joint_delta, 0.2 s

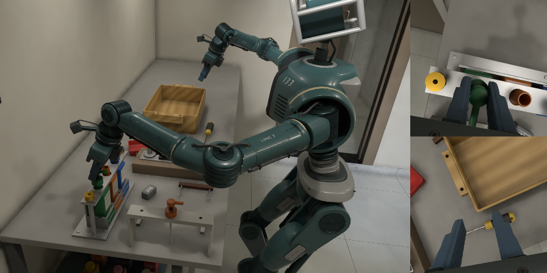R joints 81 75 -60 125 -99 98 58, 417 -334 275, 37 -8 -93, -21 -98 0, 35. L joints 79 41 -69 70 -112 81 26, 643 306 181, 36 -1 -93, -1 -100 0, 20. Torso joints 394. Base. Camera 279 1076 748, 7 -88 -47, -99 -11 6

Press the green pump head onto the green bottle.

L498500500500499497500480 B500500500
